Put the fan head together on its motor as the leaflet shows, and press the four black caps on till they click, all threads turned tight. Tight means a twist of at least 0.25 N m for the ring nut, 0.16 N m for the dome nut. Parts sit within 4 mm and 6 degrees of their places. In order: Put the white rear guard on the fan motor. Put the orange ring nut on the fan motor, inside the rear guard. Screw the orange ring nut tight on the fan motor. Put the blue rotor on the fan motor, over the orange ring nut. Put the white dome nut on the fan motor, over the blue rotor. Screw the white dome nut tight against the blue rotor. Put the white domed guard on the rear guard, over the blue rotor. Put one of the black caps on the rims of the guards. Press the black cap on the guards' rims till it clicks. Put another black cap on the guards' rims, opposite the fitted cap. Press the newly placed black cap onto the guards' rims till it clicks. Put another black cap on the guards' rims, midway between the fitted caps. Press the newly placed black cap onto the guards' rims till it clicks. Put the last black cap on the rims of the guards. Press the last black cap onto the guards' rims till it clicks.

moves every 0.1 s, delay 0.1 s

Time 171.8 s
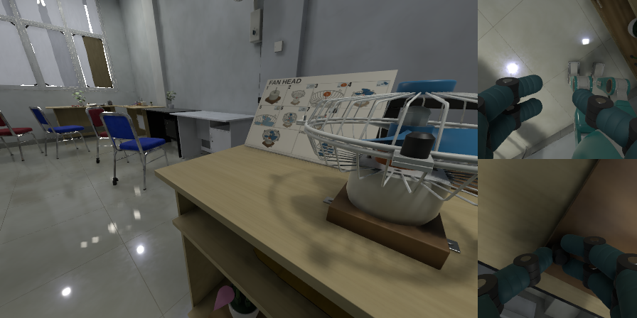C520 R652541339500600500402500519006t500488645i512511646m488511647e623457275 L427475280500600500599500512025t500522645i512479646m488479646e368439241

Rm500493498
hold
hold
R500492500
R498482501e500490498
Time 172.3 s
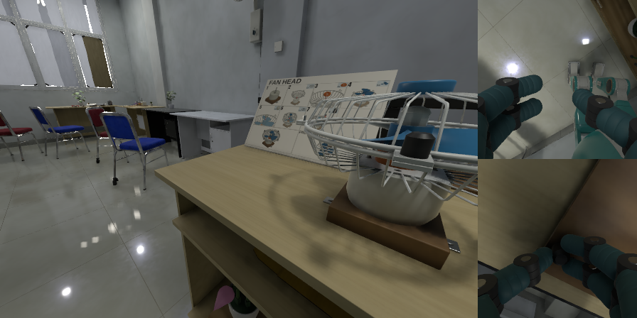C520 R652541339500600500402500519006t500488645i512511646m488511647e623457275 L427475280500600500599500512025t500522645i512479646m488479646e368439241

R491469503500498500500e501483493
R482459507500495500500e501481492
R470457510500493500500e500481493
R459462512500493500500e498483496
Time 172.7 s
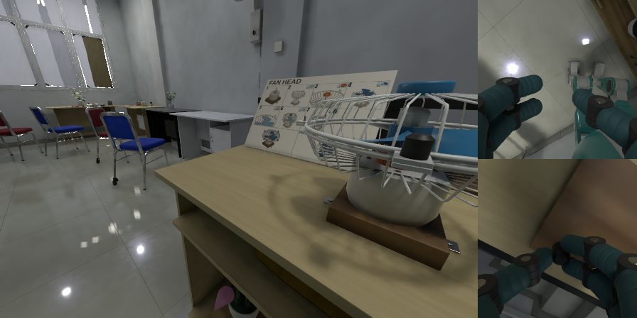C520 R648529340500600500401500515006t500488645i512511646m488511647e623451273 L427475280500600500599500512025t500522645i512479646m488479646e368439241

R452466512500493500500t500508497m500492497
R449469511500492500500
R447472509500492500500
R446475508499492500500
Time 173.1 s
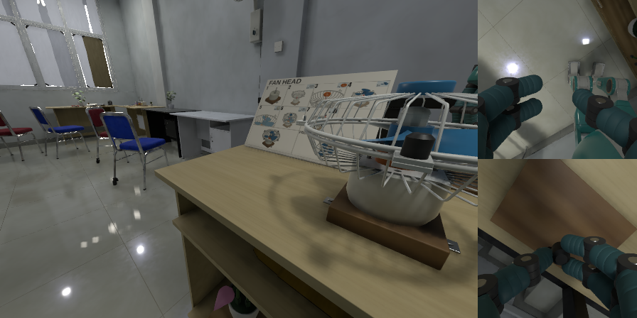C520 R628514345500600501400500504006t500489645i512511646m488511647e622444271 L427475280500600500599500512025t500522645i512479646m488479646e368439241

R445477506499493500500
R443478505500493501500
R444479503500492501500e487488511
R444481501500492500500e485487513
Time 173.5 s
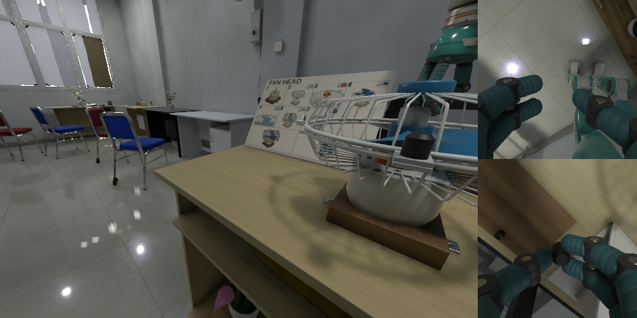C520 R604503348500600500400500493006t500489645i512511646m488511647e619440275 L427475280500600500599500512025t500522645i512479646m488479646e368439241

R443482500500493500500e484488513
R442484498500493501500e482489515
R442486496499492501500
R442487494500492500500
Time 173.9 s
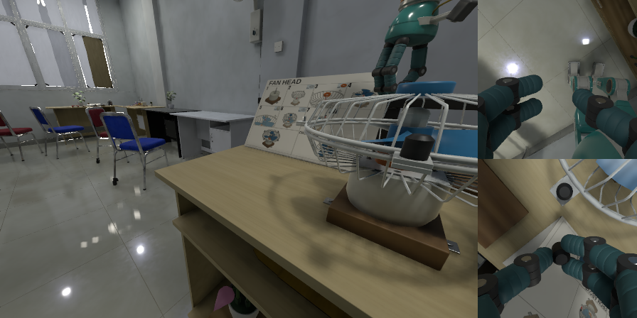C520 R579496348500600500402500482006t500489645i512511646m488511647e611435281 L427475280500600500599500512025t500522645i512479646m488479646e368439241

R442489492500493500500
R441491491500493501500
R441495489500492501500e473490515
R442500486500492500500e471490515
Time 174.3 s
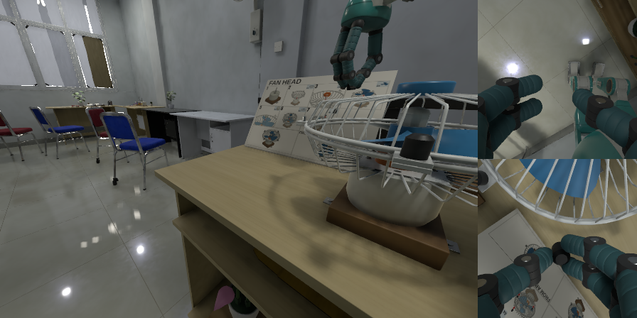C520 R554491345500600500404500471006t500489645i512511646m488511647e602432288 L427475280500600500599500512025t500522645i512479646m488479646e368439241

R448509485500493500500e474495514
R457518486500494501500
R474521491499495501500
R490517497
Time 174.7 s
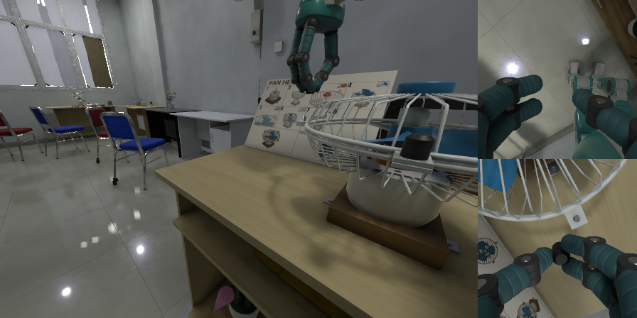C520 R532494339501600500408501460006t500489645i512511646m488511647e590429294 L427475280500600500599500512025t500522645i512479646m488479646e368439241

R498510499i500494498m500491496
R501504499
hold
hold
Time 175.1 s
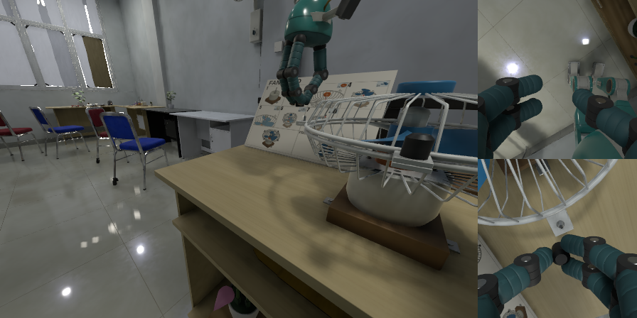C520 R529499338500600500409500458005t500488645i512511646m488511647e589431296 L427475280500600500599500512025t500522645i512479646m488479646e368439241

R501501498
R501502495
R502504491
R503506490
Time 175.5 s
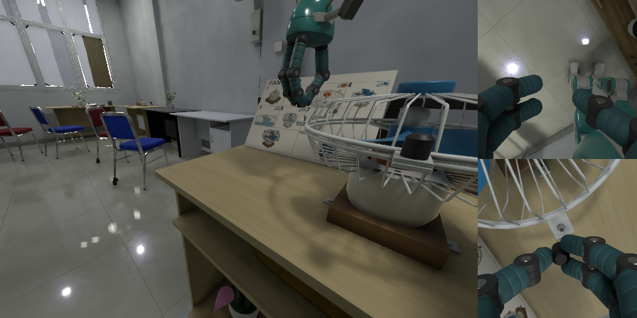C520 R529499337500600500409500458005t500488645i512511646m488510646e590431295 L427475280500600500599500512025t500522645i512479646m488479646e368439241

R503508493
R502510497
R500510499
R500508500
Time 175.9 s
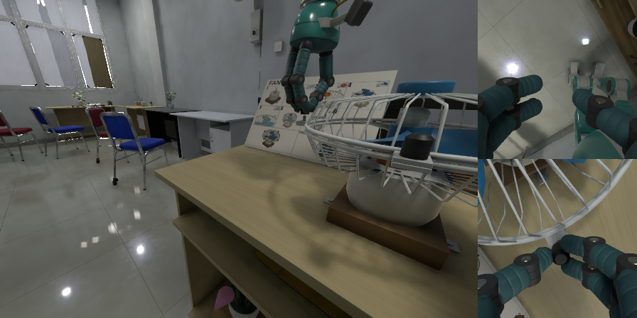C520 R530503334500600500409500459005t500488645i512511646m488510646e592432294 L427475280500600500599500512025t500522645i512479646m488479646e368439241

R500506500
hold
R500501500
R500501500
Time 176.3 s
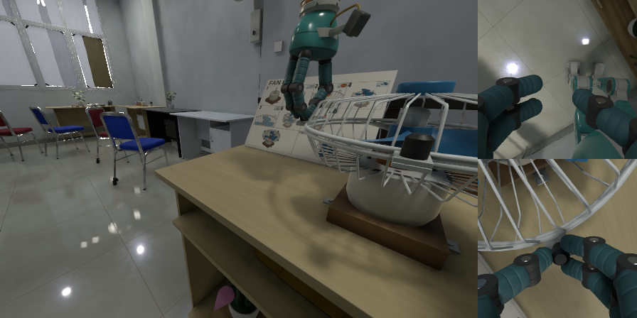C520 R530505334500600500409500459005t500488645i512511646m488510646e592433295 L427475280500600500599500512025t500522645i512479646m488479646e368439241

hold
hold
Rt500504499i500498499m500496498
Rt500501500i500500501m500500501
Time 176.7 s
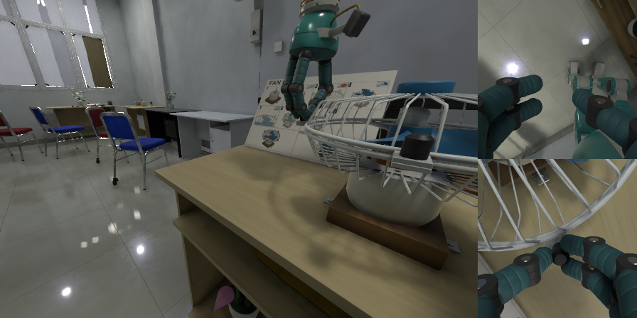C520 R530505334500600500409500459005t500488645i512511646m488510646e592433295 L427475280500600500599500512025t500522645i512479646m488479646e368439241

Rt500499500i500502500m500502500
Rt500497500i500503500m500503500
Rt500496499i500504499m500504499
Rt500495500i500506500m500506500
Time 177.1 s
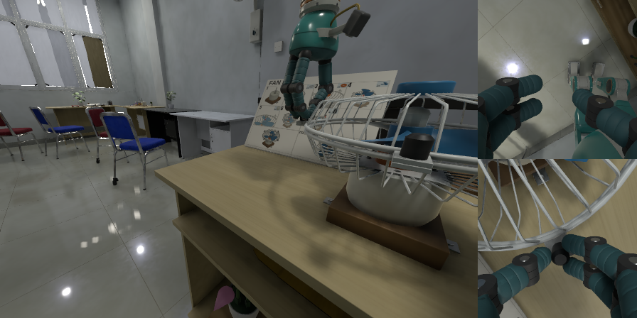C520 R530505334500600500409500459009t500486646i512512646m488512647e592433295 L427475280500600500599500512025t500522645i512479646m488479646e368439241

Ri500504500
hold
Rm500501500
Rt500499500
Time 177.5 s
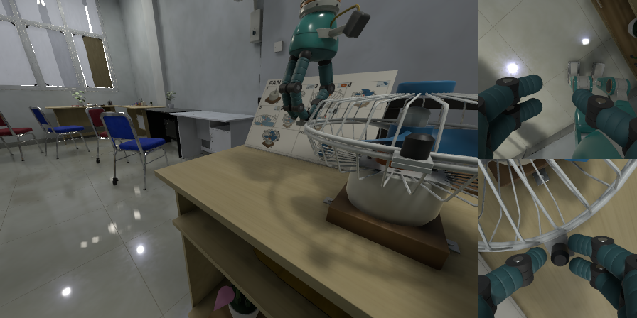C520 R530505334500600500409500459019t500482645i512517646m488518647e592433295 L427475280500600500599500512025t500522645i512479646m488479646e368439241

R500498500
R500495500
R499491500
R498488499
R494489497
